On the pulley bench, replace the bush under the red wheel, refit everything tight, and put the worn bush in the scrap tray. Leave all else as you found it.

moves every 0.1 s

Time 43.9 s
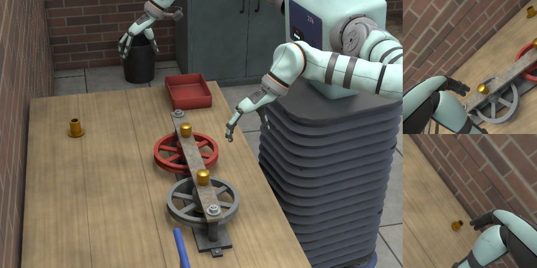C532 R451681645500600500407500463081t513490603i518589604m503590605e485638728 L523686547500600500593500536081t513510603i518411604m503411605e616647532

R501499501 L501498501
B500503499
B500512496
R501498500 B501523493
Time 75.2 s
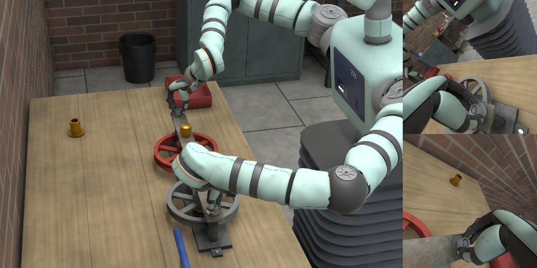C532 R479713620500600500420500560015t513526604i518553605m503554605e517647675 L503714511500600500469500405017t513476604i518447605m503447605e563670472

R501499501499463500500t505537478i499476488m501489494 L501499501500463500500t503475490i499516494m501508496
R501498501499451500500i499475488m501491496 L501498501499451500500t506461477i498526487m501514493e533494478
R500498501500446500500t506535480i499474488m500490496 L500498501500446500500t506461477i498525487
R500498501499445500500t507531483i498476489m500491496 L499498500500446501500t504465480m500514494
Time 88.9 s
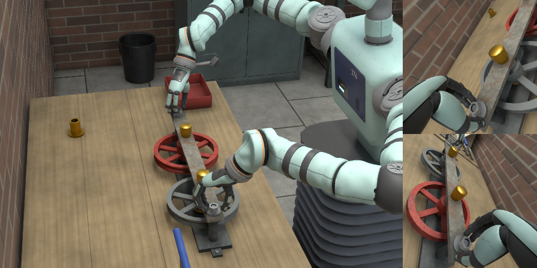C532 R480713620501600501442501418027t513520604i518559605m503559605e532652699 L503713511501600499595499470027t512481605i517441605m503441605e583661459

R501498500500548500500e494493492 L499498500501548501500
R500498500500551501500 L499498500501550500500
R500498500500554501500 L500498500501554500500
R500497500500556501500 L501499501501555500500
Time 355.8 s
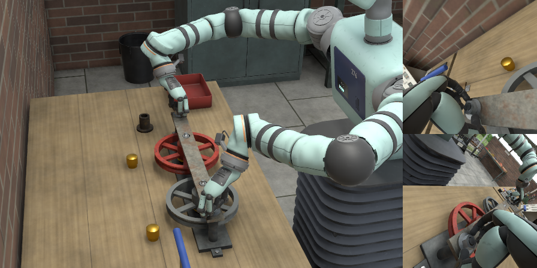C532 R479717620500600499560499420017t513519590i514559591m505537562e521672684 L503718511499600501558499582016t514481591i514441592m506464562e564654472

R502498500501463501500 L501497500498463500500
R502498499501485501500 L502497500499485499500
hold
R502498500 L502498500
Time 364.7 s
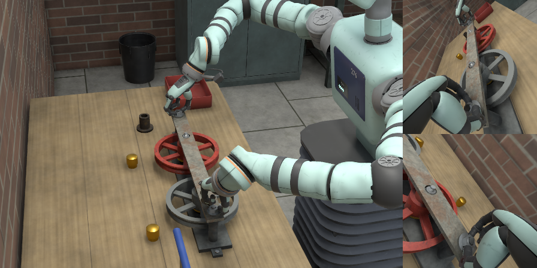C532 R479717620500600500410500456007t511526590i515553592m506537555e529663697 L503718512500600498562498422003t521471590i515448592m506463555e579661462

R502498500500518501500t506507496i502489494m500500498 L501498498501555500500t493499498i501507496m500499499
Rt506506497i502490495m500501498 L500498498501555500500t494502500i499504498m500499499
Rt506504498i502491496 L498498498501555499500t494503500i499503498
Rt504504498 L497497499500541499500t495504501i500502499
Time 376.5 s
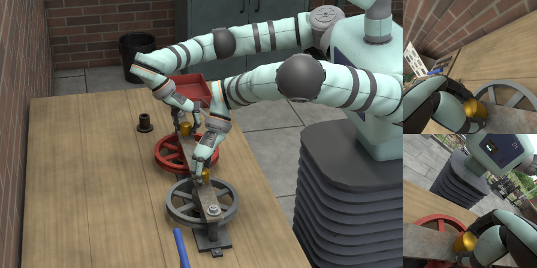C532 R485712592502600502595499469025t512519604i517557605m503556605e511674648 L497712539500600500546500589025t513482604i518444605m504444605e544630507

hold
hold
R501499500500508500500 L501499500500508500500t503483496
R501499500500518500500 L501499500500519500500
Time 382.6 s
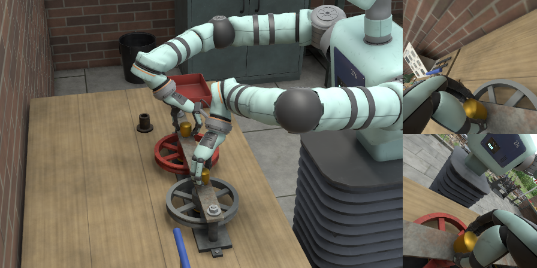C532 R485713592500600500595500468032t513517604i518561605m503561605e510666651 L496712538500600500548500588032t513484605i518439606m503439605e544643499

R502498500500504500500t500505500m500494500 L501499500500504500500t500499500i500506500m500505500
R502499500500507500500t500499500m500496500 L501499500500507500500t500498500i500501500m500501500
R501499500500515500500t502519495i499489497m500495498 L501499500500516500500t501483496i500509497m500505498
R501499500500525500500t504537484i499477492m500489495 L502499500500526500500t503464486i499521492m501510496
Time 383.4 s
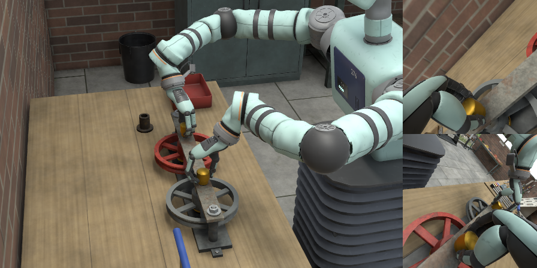C532 R485713592500600501534501406023t511522604i518558605m503557605e515668671 L497713539501600500598499518023t515479604i518443605m503443605e554654480

R501498499499553500500t508543475i499470486m501483493 L501499498501553501500t503459477i499528487m501515494e528511473
R501498500499553500500t507539480i499474489m501486495 L501499499501553500500t502464482i499524490m500512495
R501498500500552500500t506533486i499478492m501489496e506482513 L501499499501554500500t501470488i499520493m500510497
R501499500500552500500t504527490i499482494m500491497 L501499499501553501500t499478493i500515496m500507498
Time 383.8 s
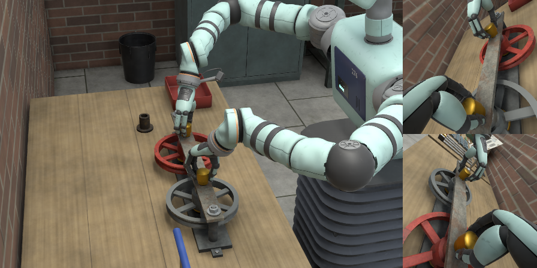C532 R485713592500600501466501406024t513521604i516558605m503557605e519661682 L497713539501600499586499450024t515479604i516442605m503443605e564657471

R501499500500553501500t503523492i501484495m501492497 L500498498501553501500t498483495i501513497m501506498
R501499500500553501500t503520494i499487496m501493498 L500499499500553500500t497486496i499511497m501505498
R501499499500554500500t503518495i499487497 L500499500501553500500t497487497i499510498
R501498500500554500500t503525492i499482495m501491497 L501498500501554500500t498482495i499515496m501507498
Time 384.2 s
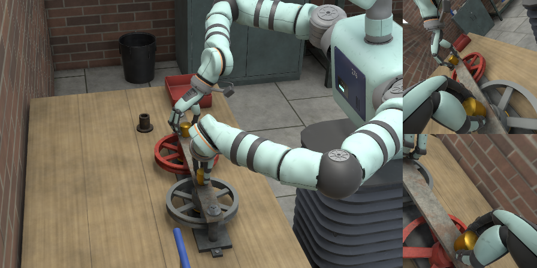C532 R485713592501600499405501469025t513521604i518559605m503557605e516657676 L497713539500600500515500401025t514480605i518442606m503443605e560664475

R501498500501553501500t504532487i499478492m501488495 L501498500500554500500t500472490i499521493m501510497
R501499500501553501500 L501499500500553500500t502465484i498526489m501513495
R501499500501553500500t505531487 L501499500500553500500
R501499500502549500500t505530488i498480493e498469447 L501498500500550500500i496524490m500514495
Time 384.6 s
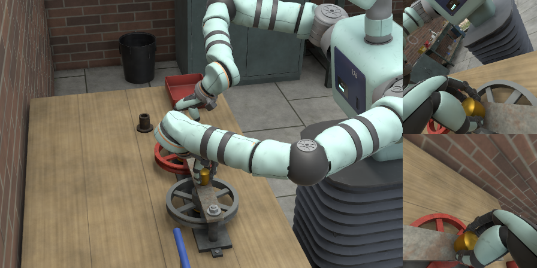C532 R485713592500600498407501538024t512521604i520557605m503557605e511650657 L497713538500600500447500415021t511478604i526448604m504442605e548667489

R501498500502531500500 L501498501500531500500t504468487i490516494
L501498502499511500500t506473490i490511496m500512496
R501498501501502500500 Lt506479493i491510496m501511496
Rt507529489m500489496 Lt505484496i495510497m501509497
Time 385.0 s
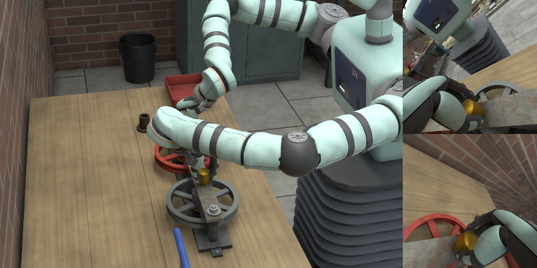C532 R485713592499600499421500562024t512521604i520558605m504557605e512643648 L497713538500600500426500433023t513478604i520445605m503441606e544666495

Rt506528489 Lt503488498i497508498m501507498
Rt505522492i497485495m500492497 Lt501492499i498506499m501505499
R501498500501498500500t501508498i499495499m501497499 L500499502500498500500t499497499i500503499m500502499
R501498500500494500500t499500500i501500500m501501500 L500499502500494500500t498500499i501501499m500499500
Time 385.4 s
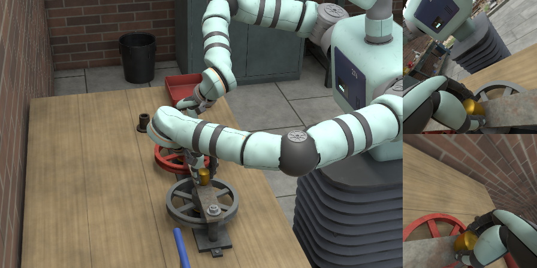C532 R485713592500600500420500560025t513520604i519559605m503558605e512643648 L497713538500600500427500432025t515480605i520443606m503441606e544666495

R501498500500484500500t499499500i501501500m501502500 L500499502500483500500t498501499i501500499m500498500
R500499501500472500500t499498500i501501500m500502500 L500498502500472500500t499501500i500499500m500498500
R501499500500460500500t500498500i500502500m500502500 L500498501500460500500t499501500i500499500m500497500
R501499501500451500500t500495500i500505500m500505500 L501499501500451500500t500505500i499495500m500495500
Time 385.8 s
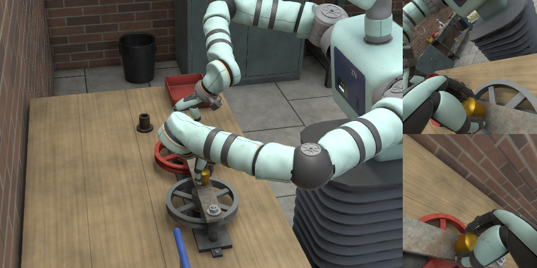C532 R485713592500600500401500515030t512518605i520561606m503560605e512649659 L497713539500600499467499406030t513482605i521440606m503438606e549668487

R501498501500448500500t500496500i499503500 L501498501500447501500t499504500i498495500m500496500
R501498501500447500500t500498500i498502500m500502500 L501498501501446501500m501499500
R501499501500447500500t501500500 L501498500501446500500t500501500i498499500
R501499501499447500500 L501499500501447500500
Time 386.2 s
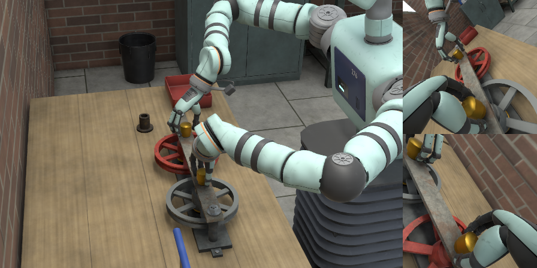C532 R486713592500600501420501440036t512515605i519563606m503563605e517657677 L497713538501600499546498411036t513485605i518436606m503436606e561665473

R501499501499447499500 L501498500501448501500
R500499501499447499500 L501498501501448501500
R499499501499447500500 L501499501500447500500t500499500
R499498500499447500500 L500499500500447500500
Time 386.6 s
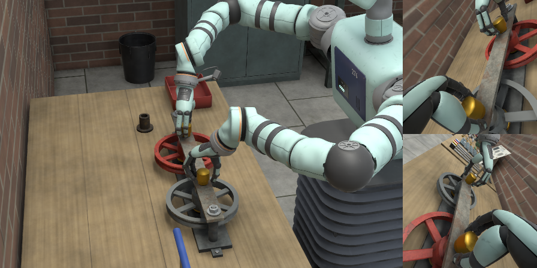C532 R485713593500600501487501401036t513515605i518563606m503563605e519660681 L497713539501600499595499470036t513485604i518436606m504436606e563657472

R501498500499447499500 L500498500500446501500
R502499500500447500500 L500498500500446501500
R502498499500446500500 L500498500499446500500
R502498499500446500500 L501498500499447500500
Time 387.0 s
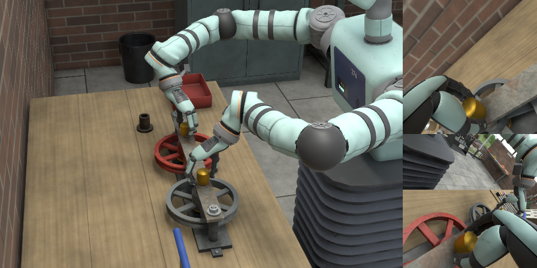C532 R485713592500600500563500422036t513515605i518563606m503563605e514667668 L497713539500600501587499549035t513484604i518437606m504436606e553653482

R502498500500447500500 L502498500499447500500
R501498500501451501500 L502498500499450499500e476472546
R501499500501469501500 L501497500499469499500
L501497500499489500500
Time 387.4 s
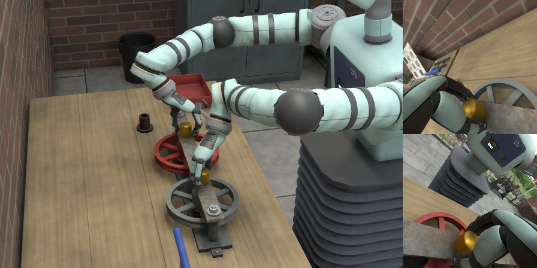C532 R485713592500600499595499469036t513515605i518563606m503563605e510667651 L497713539500600501547500588035t513484605i518437606m504436606e544643498

R502498500 L502498500499498500500
hold
hold
hold
Rt500505500i499494500m500495500 L501499501500501500500t500495500i500506500m500506500
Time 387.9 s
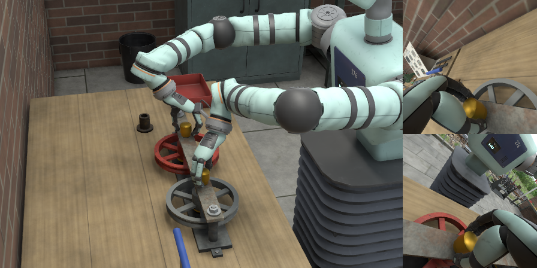C532 R485713592500600500595500469036t513515605i518563606m503563605e510666650 L497713538500600500547500588035t513484605i518437606m504436606e543643499

R502498500500502500500 L501498501500502500500
R502498500500505500500t500505500i500494500m500495500 L501498500500504500500i500506500m500506500
R501499501500508500500t500501500i500498500 L501499499500508500500t500496499i500504499m500502499
R501499501500515500500t502520494i500487496m500495498 L501499499500516500500t502476493i499516495m500507497
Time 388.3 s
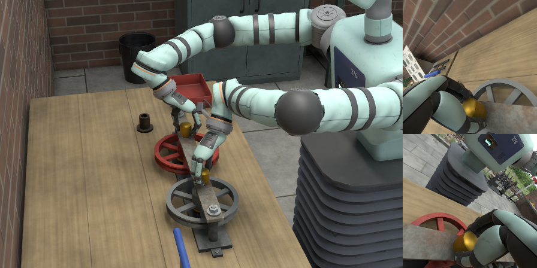C532 R485713592500600500593500462028t512518605i518559606m503558605e511667652 L497713539500600500553500585028t513482605i518442606m504442606e544644497

R501499500500525500500t505537483i499475489m500488495 L501499500500525500500t504459480i499527488m500513494
R501499500500537500500t508548471i499466483m501483492 L501499500500537500500t506452471i499532484m500516493
R502498500500547500500t508546472 L501499499500548500500i499532484
R502498500500552500500t508546471i497466483m501482493 L501499498501552500500t506453471i499534483m501516493
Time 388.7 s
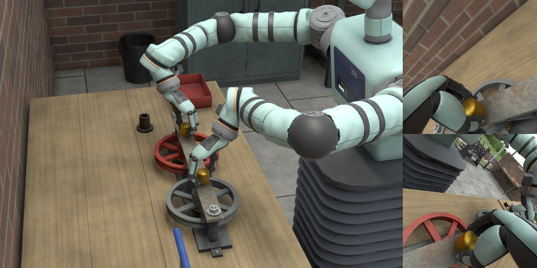C532 R485713592500600501561501420024t511521604i518557605m504557604e513668666 L497713539501600500589500546023t514479604i518443605m502444604e551652484

R501498499500553501500t508545473i498467484m500483493 L501499498501553500500t505456474i499532484
R500498500500553501500t508541477i498470486m500485494 L501499498500554501500t503460479i498528487m502513495e529510471
R500499500499553500500t507536483i498475490m500488496 L501499498501554501500t502466484i498524490m502511496
R500499500499553500500t507530488i498479493m500490497 L500499498501553500500t500473489i498520493m502508497
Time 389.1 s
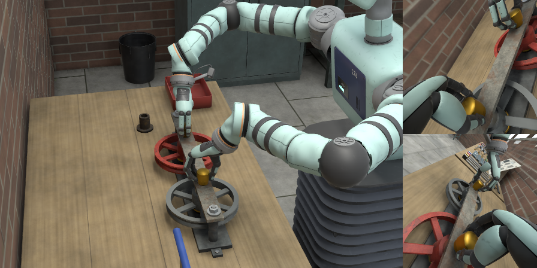C532 R485713592500600501484501401024t512521604i518558605m504557605e518663681 L497713539501600499595499468023t515479604i518442605m502444605e563657472

R501499500500553500500t505522493i499484495m500493498 L500499498501553500500t499480494i499515496m501506498
R501499500500553500500t502515496i502487497m500496499 L499498498500553501500t497483495i503514497
R501499500500553501500t501511497i499490497m500497499 L499499499501552501500t496484495m501506498
R501499500500553501500t502510498i498491498 L500499499501553500500t496482494i500516495
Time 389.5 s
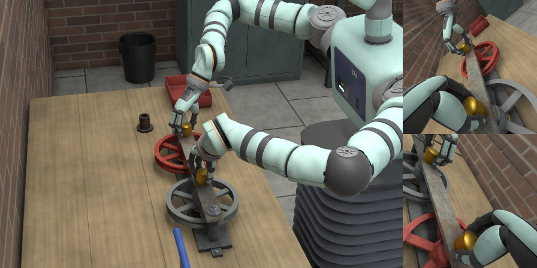C532 R485713592501600500418500442025t513520604i519558606m503558605e517657679 L497713539500600499543499410025t515480604i518441606m503443605e562662472

R501499500500553500500t503516495i498487496m500495498 L500498500501553500500t497476492i499519494m501508498
R500499500501553500500t504525491i499481494m501491497 L500498500500553500500t499469488i499524491m501511496
R501499500502553500500t505537483i499473489m501487495 L500498500500554500500t501462481i499529487m501514494
R501498500502553501500t507545474i499467484m501484493 L500498501500554500500t502462481m501515494
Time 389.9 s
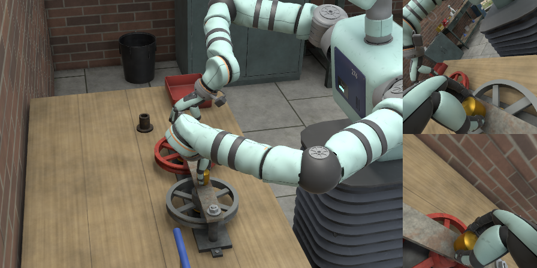C532 R485713592501600499402501518024t513521604i518558605m503557605e512652662 L497713539500600500465500406024t513478604i518442606m504442605e551668485

R501498500502550500500t507546472i498467483e498471448 L500498501499550500500t502464482i499528488
R501498500501531500500t506544474i499468484 L500498501499531500500t502465484i499527489m500514495
R501498501501511501500t505540479i499471487m501487495 L500498501499511500500t502467486i499526490m500513495
R501498501t505535484i498475490m501489496 Lt501470487i499523491m500512495
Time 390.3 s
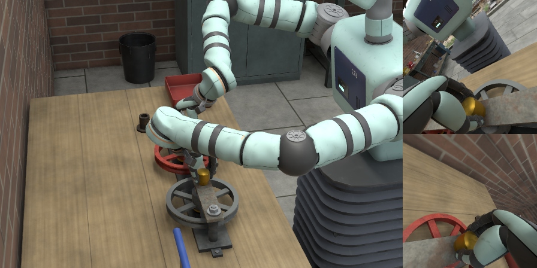C532 R485713592500600499421500561023t513521604i518558605m503557605e512644648 L497713539500600500426500432024t512478604i520442605m504442605e543666496

Rt504529489i499479493m501491497 Lt502474490i495518493m500510496
Rt502519494i500486496m500494498 Lt502483495i492509497m500507498
R501498501500498499500t500507499i502494499m500498499 L500498502500498500500t502494499i499504499m501503499
R500498501500494499500t499500500i500499500m500500499 L500498503500494500500t501501500i504502500m501500500
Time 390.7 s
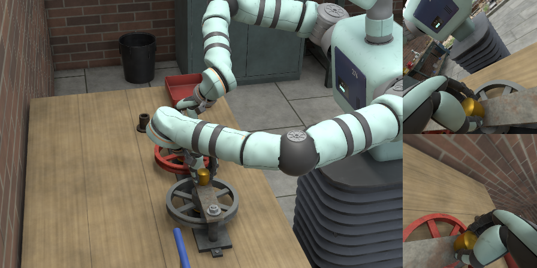C532 R485713592500600500420500561025t514520604i518559606m503557605e512644648 L497713538500600500426500432024t511479604i522443605m503441605e543666496

R500498501500484500500t499499500i500501500m500501500 L500498502500484500500t500501500i504501500m501499500
R501499500500472500500t499499500i500502500m500502500 L500498501500472500500t500501500i502500500m500499500
R502499500500460500500t499499499m500503500 L501498501500459500500t500502500i501499500m500498500
R502499501500451500500t499495499i500505499m500506500 L501499501500451500500t501505500i499495500m500495500
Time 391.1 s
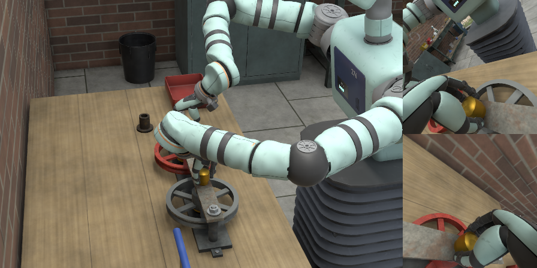C532 R485713592501600500403501525030t513518605i518561606m503559605e512649659 L496713539500600499459500409027t511481604i526443606m504439606e549668487

R501498501500448500500m501506500 L501499500500448500500t502506500i495493500
R501498501500447500500t500497500m501503500 L501498500500447500500t501504500i492493499m500498500
R501499501499447500500t500500501i499500500e514511538 L501498500501446501500t501501500i495497499m500501499
R501499501499447500500i500499500m500499500 L502498500501447501500i496500500m500502500
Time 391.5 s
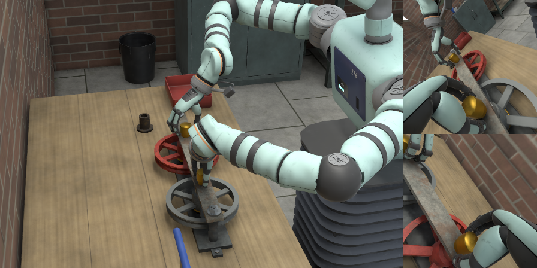C532 R485713592501600501415501448038t513514604i518564605m504564605e517657677 L496713538500600499537499407037t512485604i520436605m504436605e561665473

R500499501499447500500 L502498501501447500500
R500499501499447500500t500501500 L502499501501447500500e503486498
R499498500499447499500 L501499501500447501500i499501500
R500498500499447499500 L500499501500447501500
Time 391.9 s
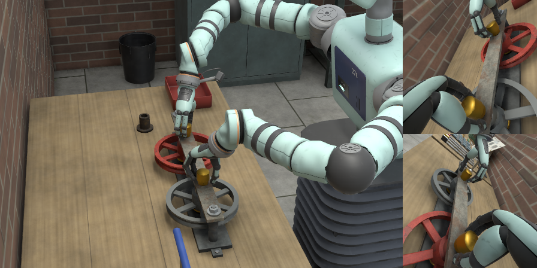C532 R485713593500600501478501403036t513515605i518563605m504564605e519660681 L497713539501600499592499461036t512485604i518437605m504437606e564658472

R501499499499447500500 L500498500500447501500
R501499499499447500500 L500498500500447500500
R501498500500447500500 L500498500499446500500
R502498500500447500500 L501498500499446500500
